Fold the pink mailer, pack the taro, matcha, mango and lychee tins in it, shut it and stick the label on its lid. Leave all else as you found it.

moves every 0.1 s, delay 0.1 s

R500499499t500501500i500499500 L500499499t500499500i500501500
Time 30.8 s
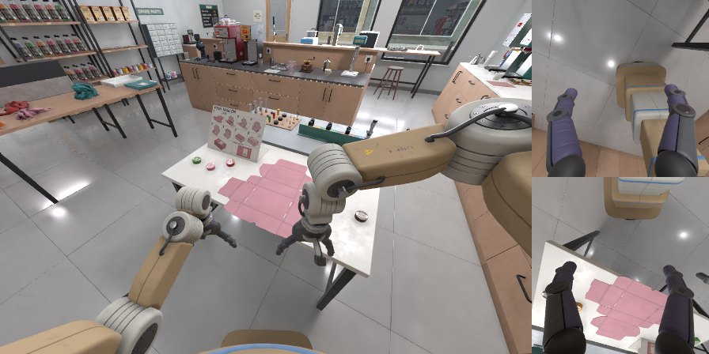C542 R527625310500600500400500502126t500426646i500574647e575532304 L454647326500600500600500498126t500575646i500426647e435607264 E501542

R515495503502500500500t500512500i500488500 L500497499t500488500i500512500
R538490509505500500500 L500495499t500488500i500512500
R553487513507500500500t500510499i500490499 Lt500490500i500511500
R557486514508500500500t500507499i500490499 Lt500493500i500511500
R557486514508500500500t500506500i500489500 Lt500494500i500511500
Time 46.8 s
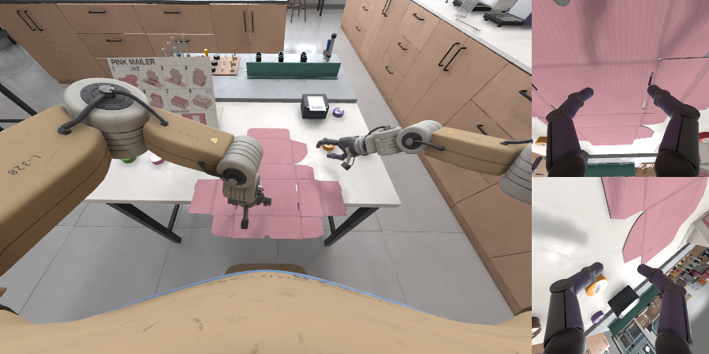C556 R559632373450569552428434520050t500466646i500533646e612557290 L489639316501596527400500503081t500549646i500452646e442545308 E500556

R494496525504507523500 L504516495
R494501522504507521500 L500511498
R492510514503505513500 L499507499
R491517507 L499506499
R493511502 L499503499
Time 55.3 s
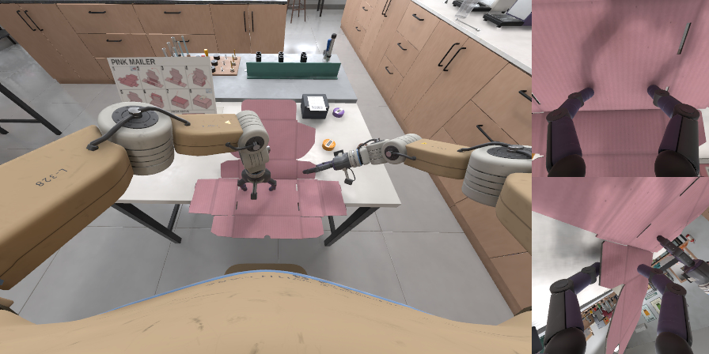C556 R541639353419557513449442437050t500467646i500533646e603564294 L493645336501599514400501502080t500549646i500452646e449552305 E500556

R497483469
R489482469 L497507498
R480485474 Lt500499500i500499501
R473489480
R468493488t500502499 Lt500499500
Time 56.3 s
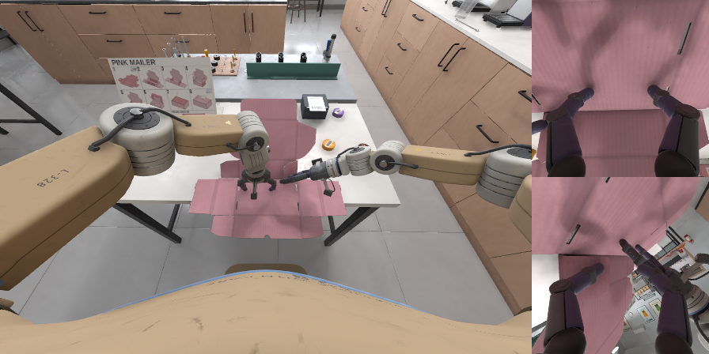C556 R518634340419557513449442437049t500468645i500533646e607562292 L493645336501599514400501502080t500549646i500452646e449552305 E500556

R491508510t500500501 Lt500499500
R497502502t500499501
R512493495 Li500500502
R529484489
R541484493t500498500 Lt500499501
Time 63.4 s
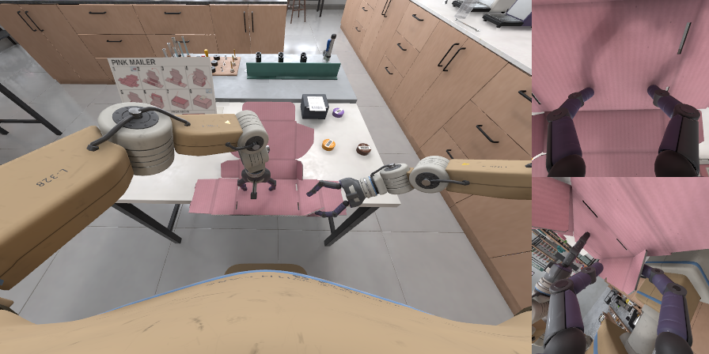C556 R540635319419558498542557430052t500466646i500535647e622554283 L493645337501599514400501502080t500549646i500452646e449552305 E500556

R473497522i500498500
R468498513
R465500504i500497500
R466502494 Lt500498501
R469504486e488506506
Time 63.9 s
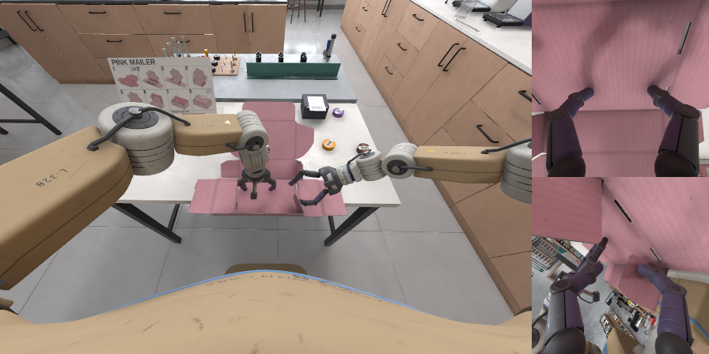C556 R525635327419558498543557430051t500466646i500534647e611557292 L493645336501599514400501502080t500549646i500452646e449552305 E500556

R476506481i500498500
R482507480
R491504486
Ri500501500 Li500499501
R512495505 Lt500499500
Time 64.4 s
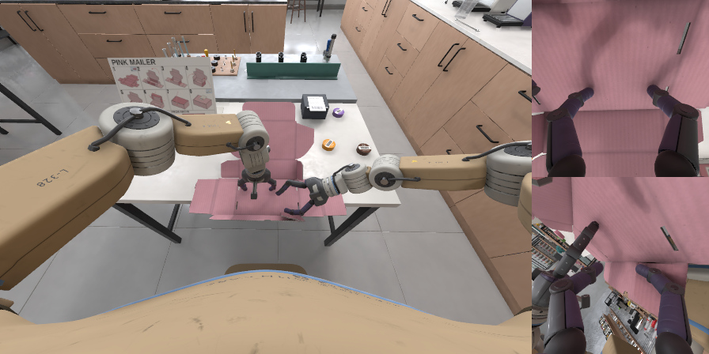C556 R515638319419559499542557430048t500466646i500531646e607560293 L493645336501599514400501502080t500548646i500452646e449552305 E500556

R528489514i500502500
R541488510i500503500
R548490501i500502500
R539498503491505496500
R524506514480511493500
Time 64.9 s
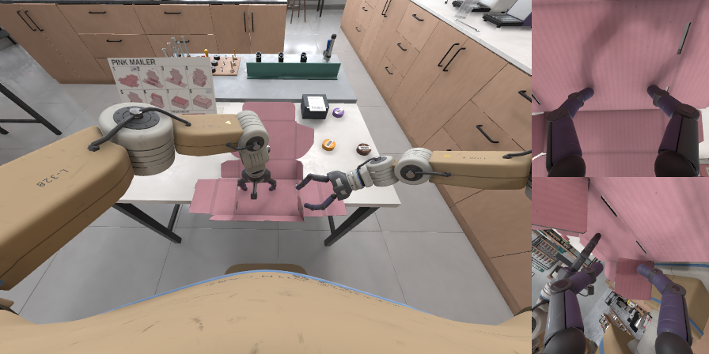C556 R534634322419559499542556428050t500466646i500533646e616555288 L493645337501599514400501502080t500549646i500452646e449552305 E500556

R517510521474514491500
R516510521473514490500
R517510521473514490500
R516510520474514491500
R510507513482510493500
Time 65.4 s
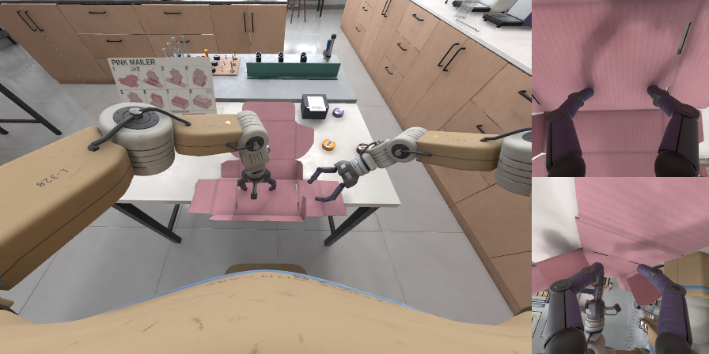C556 R545640333428568487525508403050t500466646i500533646e608554294 L493645336501599514400501502080t500548646i500452646e449552305 E500556

R503502505
R500499500 Lt500499500
hold
hold
Rt500493501i500508501
Rt500471501i500529501
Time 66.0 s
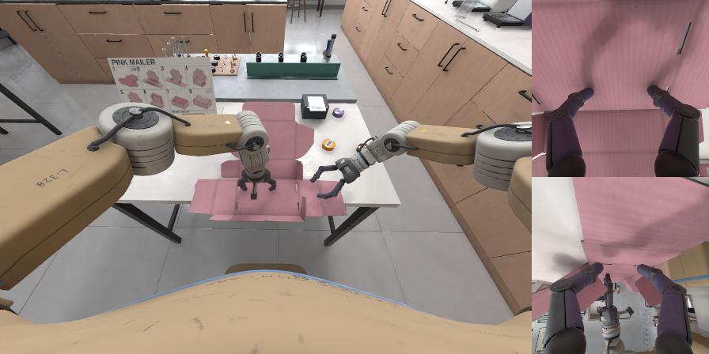C556 R547641335430569484519496402050t500466646i500533646e601556298 L493645336501599514400501502080t500549646i500452646e449552305 E500556

Rt500449491i500552492 Li500499502
Rt500448483i500556483
Rt500464482i500541481
Rt500482488
Rt500492493
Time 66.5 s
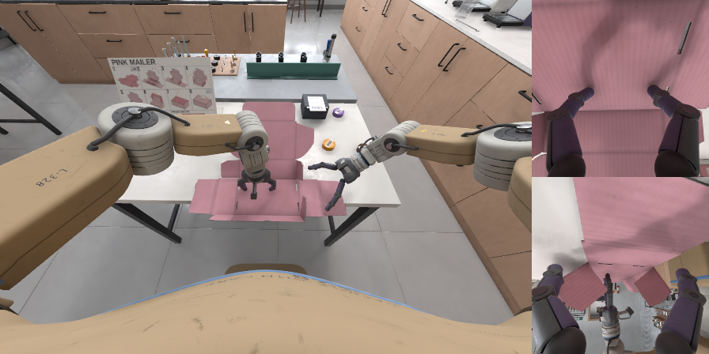C556 R547641335430569484519496402126t500406633i500594635e602556298 L493645336502599514400501502080t500549646i500452647e449552305 E500556

Rt500495495
Rt500499498
Lt500498501
R489502503
R474508509
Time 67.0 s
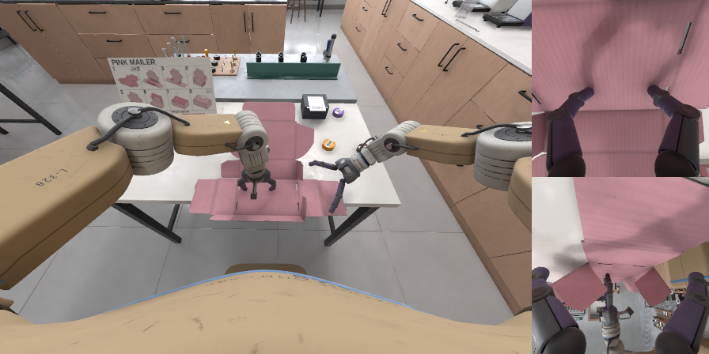C556 R547641335430569484519496402126t500398626i500602629e602556298 L493645336502599514400501502080t500549646i500452647e449552305 E500556

R465508509 Li500498501
R465503503
R475497490504501501500 Lt500498500
R488492475511500502500
R496489470514501502500
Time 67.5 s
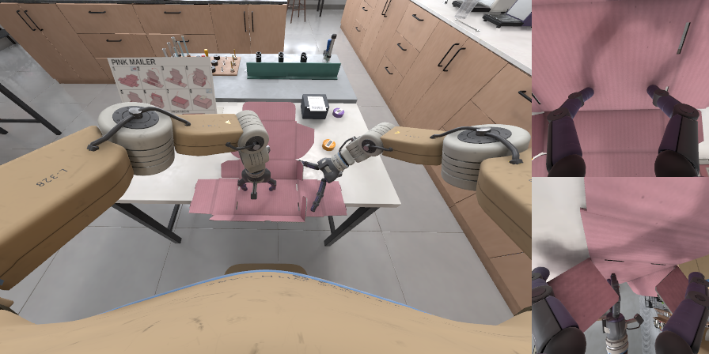C556 R532644337430570485519498402126t500398626i500602629e594559300 L493645336501599513400501502080t500548646i500452647e449552305 E500556

R494492479508506501500 Li500499501
R489495491503511501500
R487498496500513501500
R490497497500511500500i500491505
R495495498499506500500i500491506
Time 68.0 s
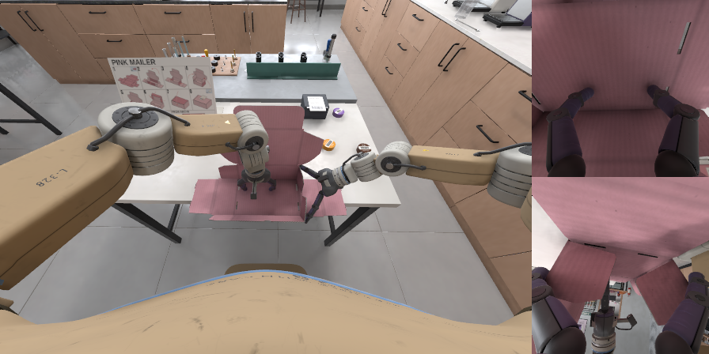C556 R528641329428569505504511401126t500398626i500602629e610561291 L493645336501599514400501502080t500548646i500452647e449552305 E500556

R497492500497502502500t500505504i500494505
R498491501496501502500t500513509i500490508
R500491501496501501500t500519512i500479513
R500491500496500501500i500478512
R499491500496500501500t500517509i500473510
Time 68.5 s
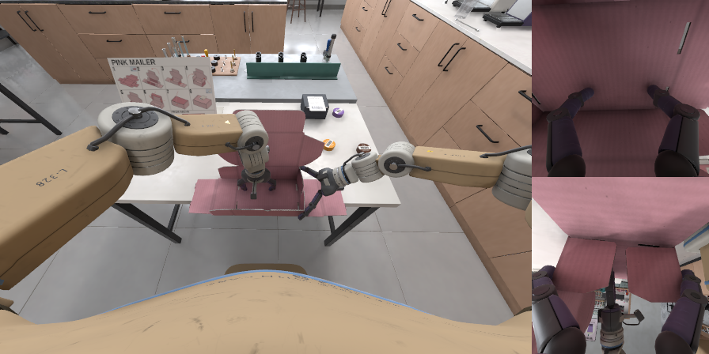C556 R527638329427568506498506400126t500408633i500591637e611560290 L493645336501599514400501502080t500549646i500452647e448552305 E500556

R499491501496500501500t500521510i500472507
R499491502497500502500t500521510
Li500499501
hold
hold
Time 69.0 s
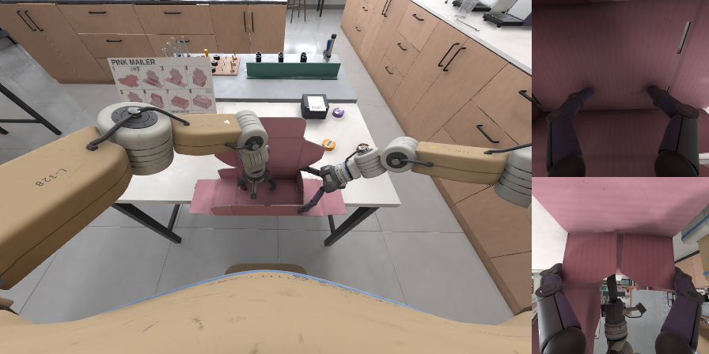C556 R528636329426567503497501400126t500415639i500580642e612559290 L493645336502599514400502502080t500548646i500452646e448552305 E500556

R498495499498499500500
hold
hold
hold
R498499499
R498502499
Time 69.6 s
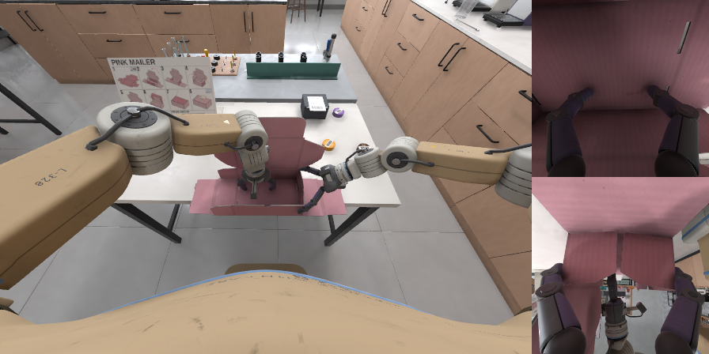C556 R528636330426567503497501400126t500415639i500580641e612559290 L493645336502599514400502502080t500548646i500452646e448552305 E500556

R498505499
R498507498
R499507498
R499507498
hold
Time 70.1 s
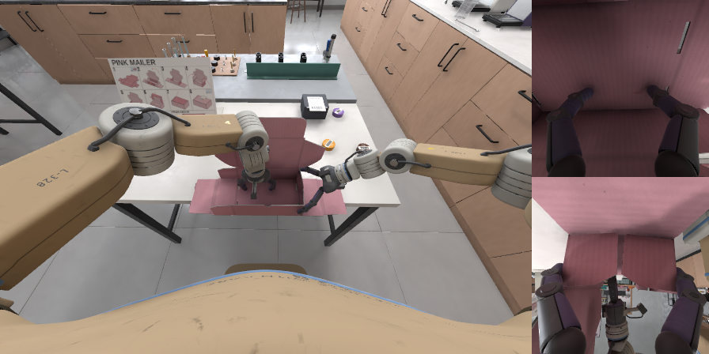C556 R528637330425566503497501400126t500416639i500582640e611560291 L493645337501599514400501502080t500548646i500451646e449552305 E500556

hold
Rt500518507i500472509 L496483493t500497500i500502501
L492458490t500488500i500512500e485472509
L482446491t500490500i500511500e473461510
L471451491500501500500t500490500i500511500e464466508
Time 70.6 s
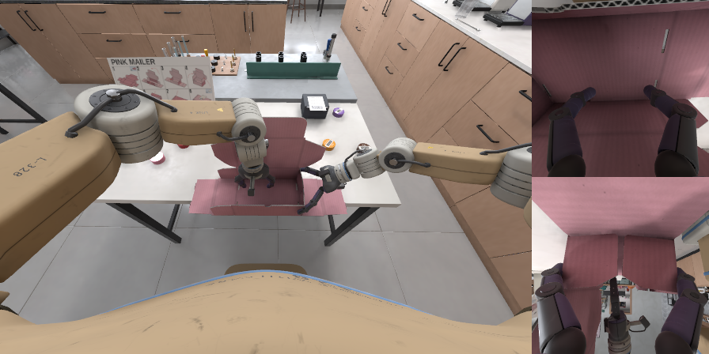C556 R528637330425566502497500400126t500417639i500582640e611560290 L490634334501599514400500502066t500540646i500458647e445546307 E500556

L463459494501503497500t500496500i500505500e452475506
L460472498502505493500t500497500i500505500e441485501
L462485502505511485500t500488498i500518496
L466498504507518478500t500499500i500502500
L467504505509520475500
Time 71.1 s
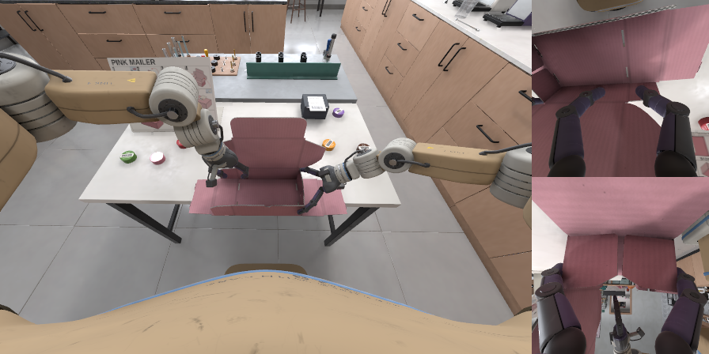C556 R528637330425566502497500400126t500417639i500582640e611560290 L472619334519596518403517516038t500528645i500473645e414536308 E500556

L468505506510520473500
L468505507510521472500i500497500
Rt500516507i500471509 L468506509510521473500t500501500
L471509512510520474500
L476513515509517477500
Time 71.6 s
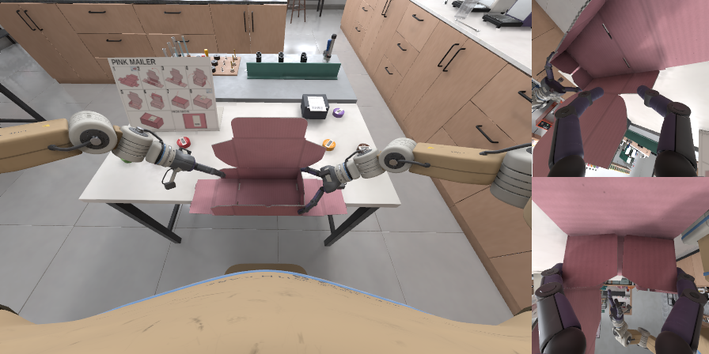C556 R528637330425566502497500400126t500416639i500582640e611560290 L458622338568571515434552554049t500533646i500467647e378549288 E500556

L488524523506510486500
L504533529502504495500
L525527521
L538517505
L527507486
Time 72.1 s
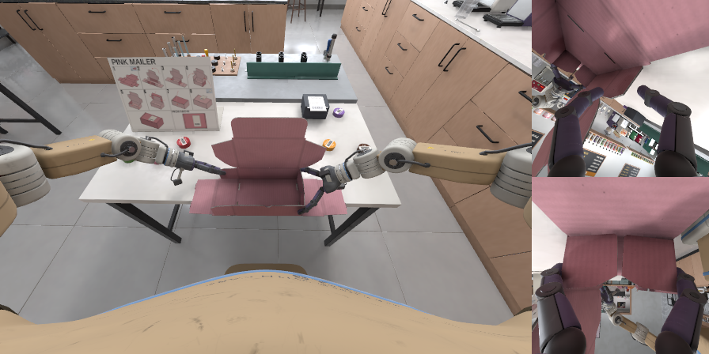C556 R528637330425566502497500400126t500416639i500582640e611560290 L460635349582557509452558566050t500533646i500467647e390561293 E500556

L508501472
Ri500470509 L505501467
L512504467e487503488
L521505473e496504494
L527505479
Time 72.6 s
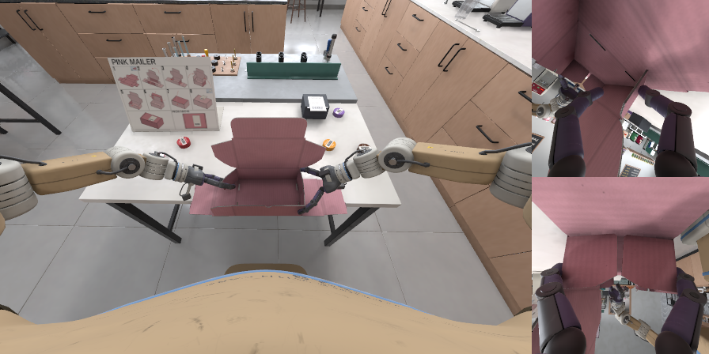C556 R528637330425566501498500400126t500416639i500581640e611560290 L467637335581558510451558566051t500534646i500467647e385564288 E500556

L532504488t500499500
L534503496
L536501505t500497500
Rt500520508i500469509 L537500513t500494500
L524499519t500496500
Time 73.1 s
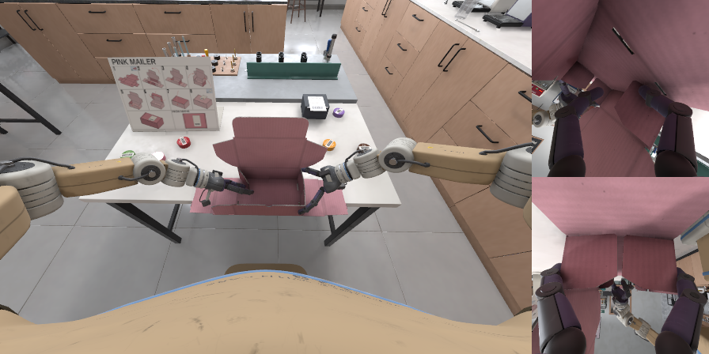C556 R528637330425566501498499400126t500416639i500581640e611560290 L484639333581558510451558565051t500535646i500467647e392568291 E500556

L515498519t500497500
L507497512
L499497502
L482496490t500501500
L465495481t500502500
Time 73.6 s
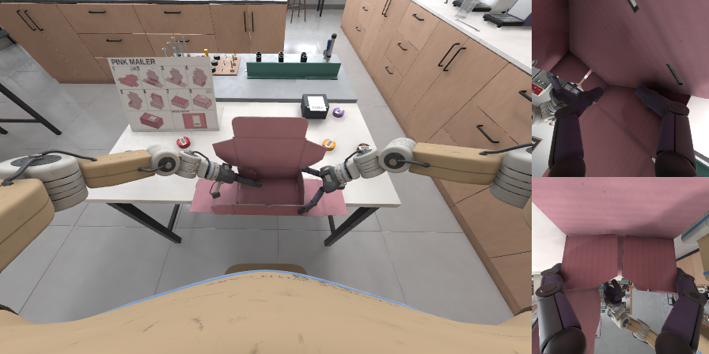C556 R528637330425566502497499400126t500416639i500581640e611560290 L489639339581557509452558565047t500531646i500467647e400569295 E500556

L454493486502501500500
L452491495505504500500t500502500
L464492497513512500500
L479494494522519501500
L485495492527523501500e495488501
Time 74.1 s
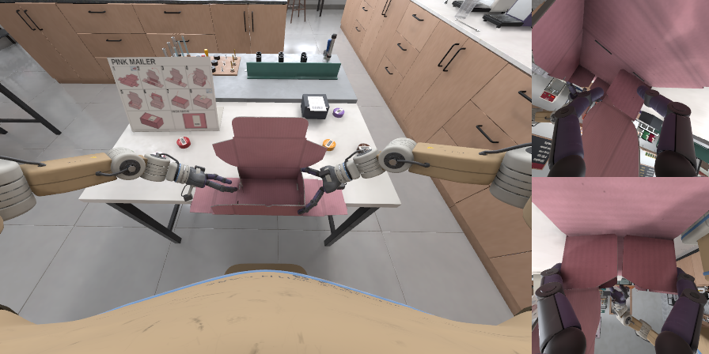C556 R528637330425566502497499400126t500416639i500581640e611560290 L468636334582557508459547578050t500533646i500467647e385564288 E500556

L486495492528524501500e496487502
L485495492529523501500e496488503
L486495492528522501500e496489501
L486494492528523502500e497490502
L487495492527523502500
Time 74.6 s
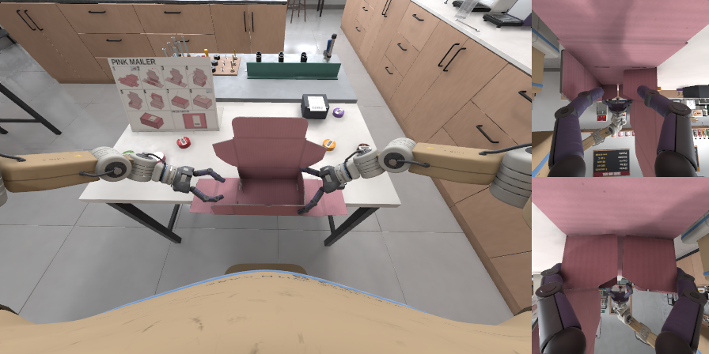C556 R528637330425566502497499400126t500416639i500581640e611560290 L460634330583555502500497600050t500533646i500467647e381557287 E500556

L487495492527523501500
L486495492528523501500
L487496490528523501500
L490498485526521501500
L497506470515513501500
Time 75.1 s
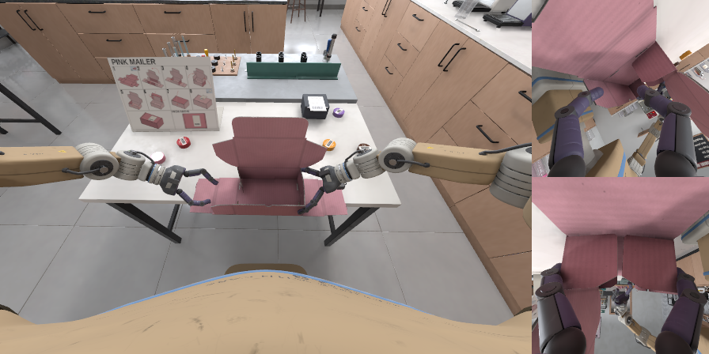C556 R528637330425566502497499400126t500416639i500581640e611560290 L453632325582558496540449576050t500533646i500467647e378551287 E500556

L507513457505504501500
L524510469
L535502492
L524499514
L509500527
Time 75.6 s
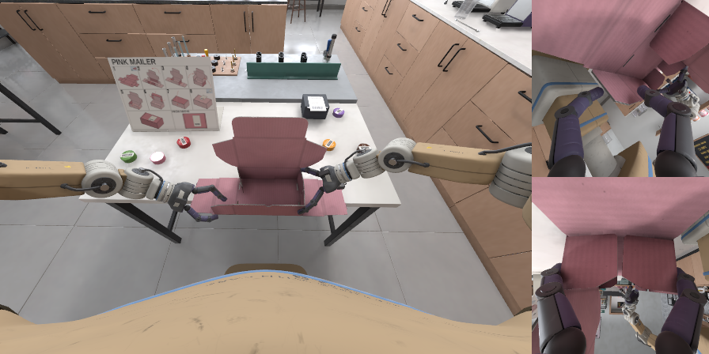C556 R528637330425566502497499400126t500416639i500581640e611560291 L462636314581559495546443568050t500533646i500467647e377552285 E500556

L506502532
L513504529
L521504524i500501500
L527505518
L532504510i500502500
